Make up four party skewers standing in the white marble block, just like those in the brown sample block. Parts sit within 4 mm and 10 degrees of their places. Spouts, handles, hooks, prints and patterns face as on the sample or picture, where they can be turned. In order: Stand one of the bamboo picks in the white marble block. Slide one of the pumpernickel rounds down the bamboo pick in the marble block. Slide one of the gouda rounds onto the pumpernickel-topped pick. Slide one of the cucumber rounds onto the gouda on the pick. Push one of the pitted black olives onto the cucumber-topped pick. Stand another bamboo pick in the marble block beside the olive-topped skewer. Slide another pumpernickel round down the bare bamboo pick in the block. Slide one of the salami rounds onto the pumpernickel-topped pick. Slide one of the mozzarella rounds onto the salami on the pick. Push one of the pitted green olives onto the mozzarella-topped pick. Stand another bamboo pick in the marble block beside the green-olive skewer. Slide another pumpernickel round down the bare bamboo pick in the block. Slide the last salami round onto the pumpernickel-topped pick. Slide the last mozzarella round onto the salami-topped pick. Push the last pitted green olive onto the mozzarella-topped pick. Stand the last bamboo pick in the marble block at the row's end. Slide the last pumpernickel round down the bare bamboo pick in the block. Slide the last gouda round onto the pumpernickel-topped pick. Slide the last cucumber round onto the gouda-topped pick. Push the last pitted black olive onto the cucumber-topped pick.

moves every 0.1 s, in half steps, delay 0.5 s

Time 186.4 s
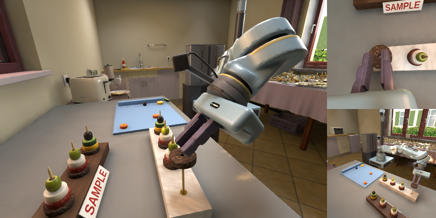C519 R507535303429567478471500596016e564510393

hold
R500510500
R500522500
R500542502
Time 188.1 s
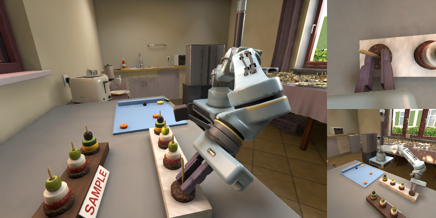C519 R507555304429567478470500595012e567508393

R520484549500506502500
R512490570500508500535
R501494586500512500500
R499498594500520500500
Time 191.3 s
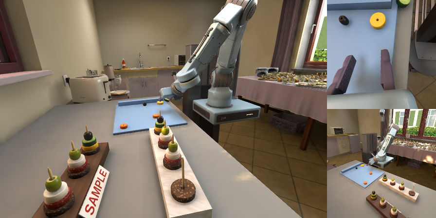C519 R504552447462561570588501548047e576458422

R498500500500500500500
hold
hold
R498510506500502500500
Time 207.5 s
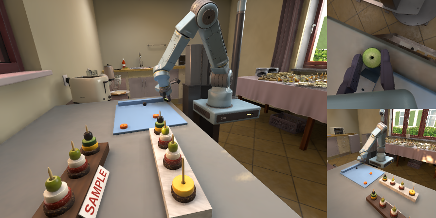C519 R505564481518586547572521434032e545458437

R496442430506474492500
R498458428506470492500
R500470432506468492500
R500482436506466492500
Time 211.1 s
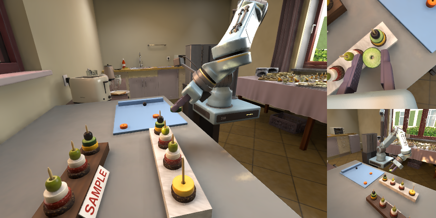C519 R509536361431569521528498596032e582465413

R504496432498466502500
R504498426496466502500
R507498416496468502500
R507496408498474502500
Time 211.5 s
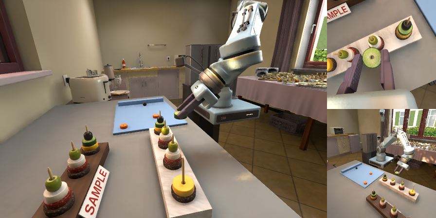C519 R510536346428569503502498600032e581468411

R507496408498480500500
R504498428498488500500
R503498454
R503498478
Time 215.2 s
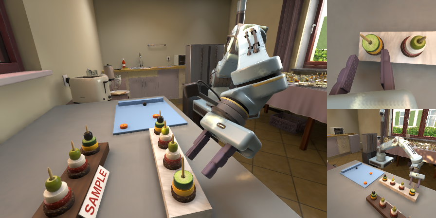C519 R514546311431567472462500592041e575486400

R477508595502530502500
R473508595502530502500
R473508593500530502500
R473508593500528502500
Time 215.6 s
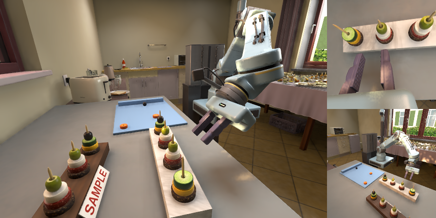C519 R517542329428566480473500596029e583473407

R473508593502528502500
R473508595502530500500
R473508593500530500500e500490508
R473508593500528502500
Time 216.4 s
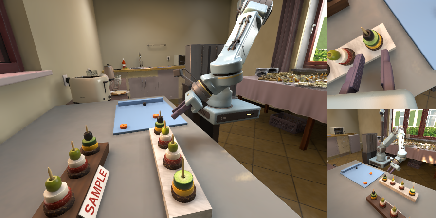C519 R506544370424564512516500599029e587463415

R473508593500528502500
R473508593500528502500
R473508593502528500500
R471508591502528500500
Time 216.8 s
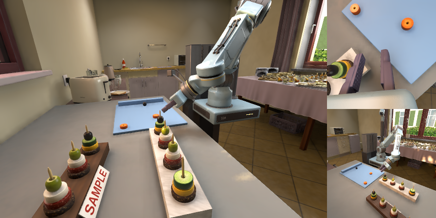C519 R500546391428563528537501593029e585462417

R469508591502528502500
R469508591502528502500
R465510591502526500500
R461510591502524500500
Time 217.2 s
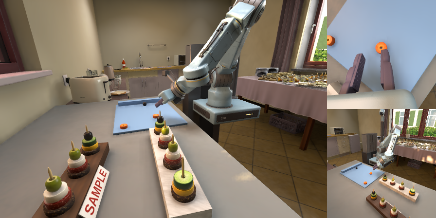C519 R494548411434562543556501583029e581461418

R459510587500518502500
R459510579500512502500
R468508559
R477506535
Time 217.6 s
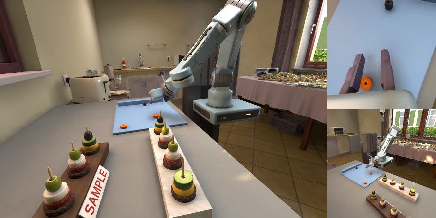C519 R487550432445561557572501569029e572462418

R489502516500500500500
hold
hold
hold
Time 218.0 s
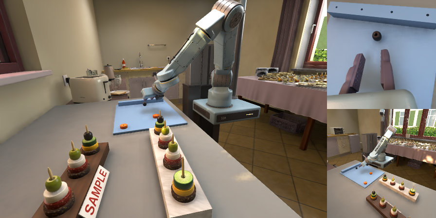C519 R479552451453560564581501558029e561464419

hold
R494516510
R487532518
R483538519
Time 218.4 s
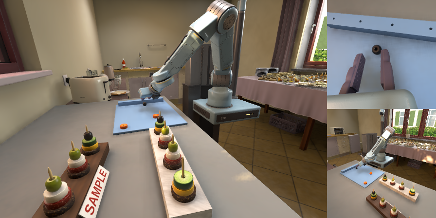C519 R475553456453560565582501558029e557465420

R487532518
R490520510
R490510502
hold
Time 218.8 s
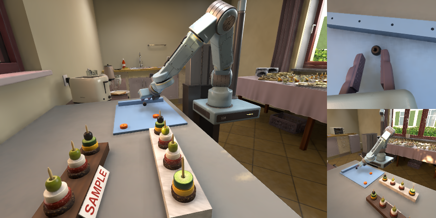C519 R475555457453560565582501558029e557466419

hold
hold
R500498500500500500489
hold
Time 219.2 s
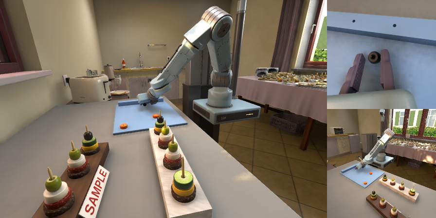C519 R472561460453560565582501558029e552471417

R500500500
hold
R500500500500500500495
hold
R500500500500500500506
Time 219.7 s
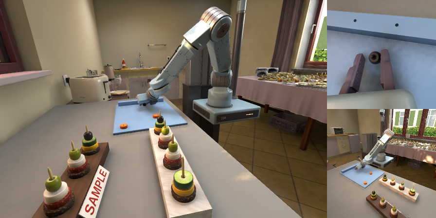C519 R471561460453560565581501558028e551472417

R500500500500500500507
hold
hold
hold
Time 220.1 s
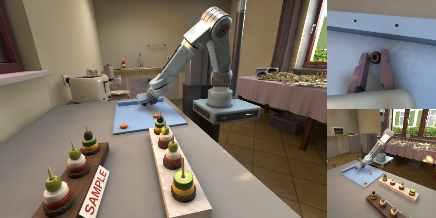C519 R471561460453560565582501558020e551472417

R504488492
R511472480
R521454459500498500500
R528444437500494500500
R533446421500488500500
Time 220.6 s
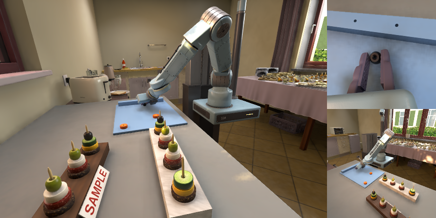C519 R471561460453560565582501558020e551472417

R533456413500482500500
R531464407502476500500
R531472407502472500500
R529478407500472500500e548492498
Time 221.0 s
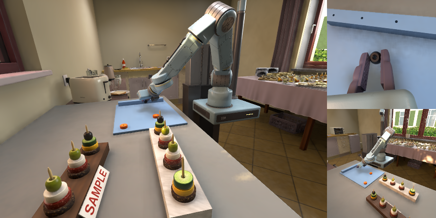C519 R475553453452560564581501559020e556467419

R529482403500472500500
R529486401500472500500
R529486403500472500500
R529486403500470500500
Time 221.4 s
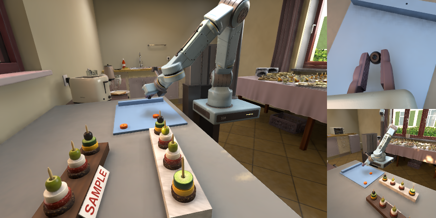C519 R482544434443560556571501571020e568460421

R527486403500470500500
R529486401498472498500
R529486403500472500500
R529488403500470500500
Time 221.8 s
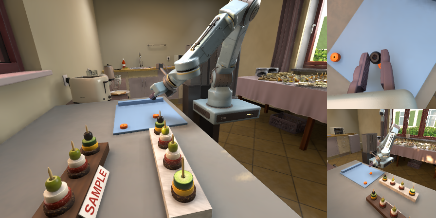C519 R488540412433560543554501584020e578458421

R529488403500470500500
R527486405500472500500
R529486403500472500500
R529486403498472500500
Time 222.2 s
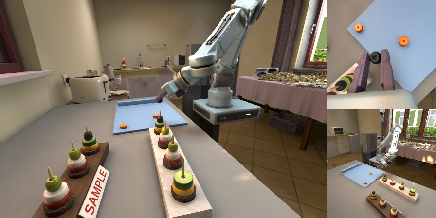C519 R495537390425561527535500594020e583458420

R529486403498470500500
R529486401500470500500
R529486401500472500500
R527488403500472500500
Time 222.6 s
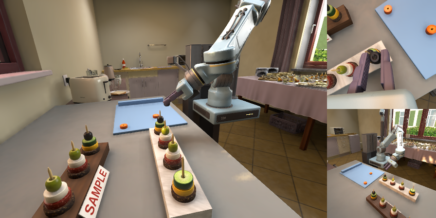C519 R501534369421560511513500599020e586460418

R525488403498470500500
R525492399498472500500
R519496399500476500500
R509506400500480500500
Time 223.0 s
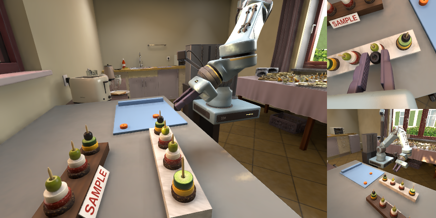C519 R508531347420560493491500600020e586464415

R499514408500486500500
R490522434
R483522465498498500500
R486512490
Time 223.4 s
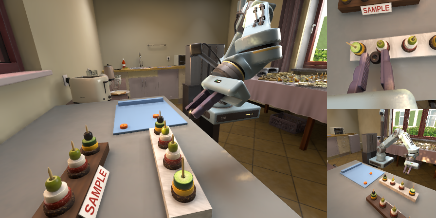C519 R514529325424560477471500596020e584470409

R496506498
hold
R500500500
R496500500
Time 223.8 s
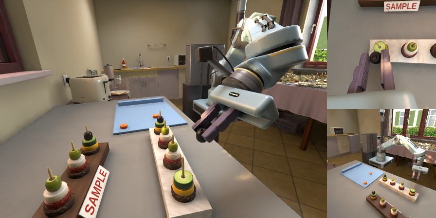C519 R514533308426560471463499593020e577484400

R484500493
R470502487
R466506487
R472510489
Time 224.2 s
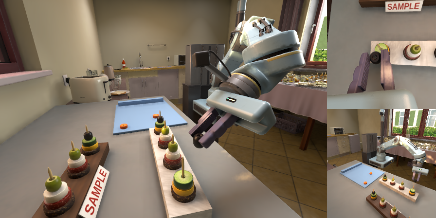C519 R513534307426560470462500593020e576487399

R484514493
R494520498
R502526500
R502536500
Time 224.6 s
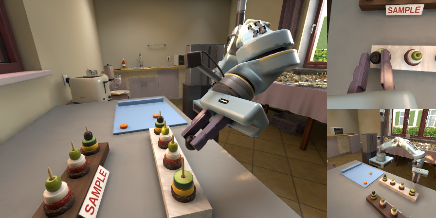C519 R509534306426560470462500593020e573490398

R502544500
R502546502
R502534500
R500518500
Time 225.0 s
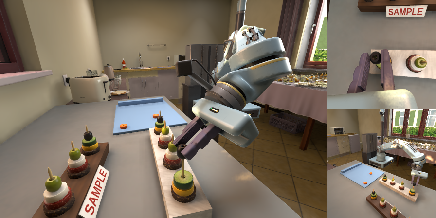C519 R506537305426560470462500593020e570494397

R500506500
R500502500500500500510
R500502500
hold
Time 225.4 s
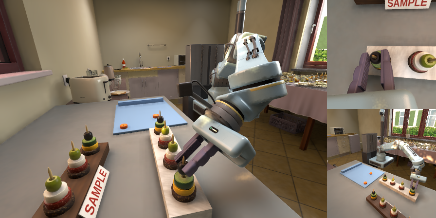C519 R506546305426560470462500593020e571497395

hold
hold
hold
R510490506
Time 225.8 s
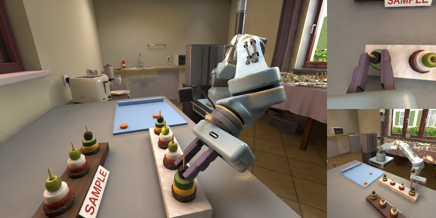C519 R506548305426560470462500593025e571498395

R524476515
R543456523
R559440526502500500540
R567428526500500500540
R561430522500500500538
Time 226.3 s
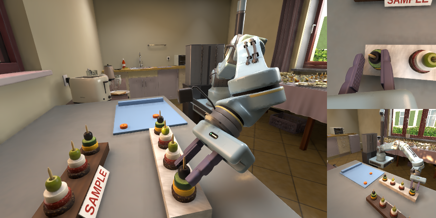C519 R507548305426560470462500593030e571498395

R546446515
R530468507
R514486502
hold
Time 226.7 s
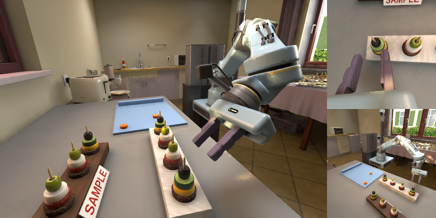C519 R517537310426560470462500593039e578486399

R498500500
hold
hold
hold
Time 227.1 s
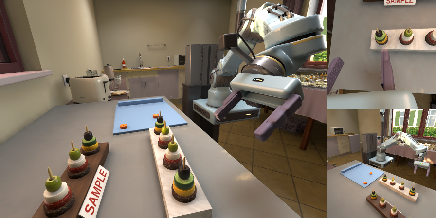C519 R526526313426560470462500593072e585476404

hold
hold
hold
hold
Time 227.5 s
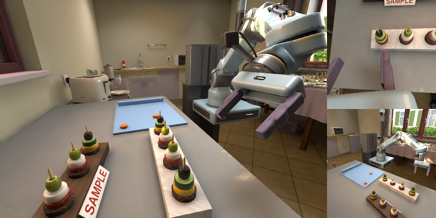C519 R526526313426560470462500593072e586476405

hold
hold
hold
hold
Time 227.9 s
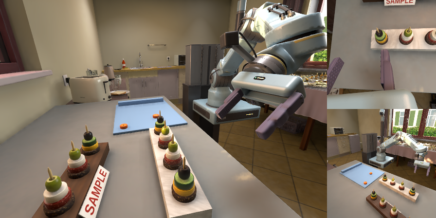C519 R526526313426560470462500593072e586476405

hold
hold
hold
hold
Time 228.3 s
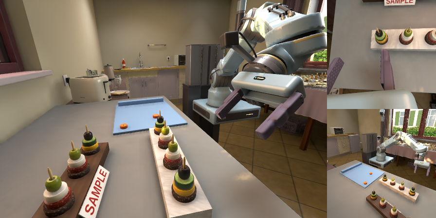C519 R526526313426560470462500593072e586476405

done
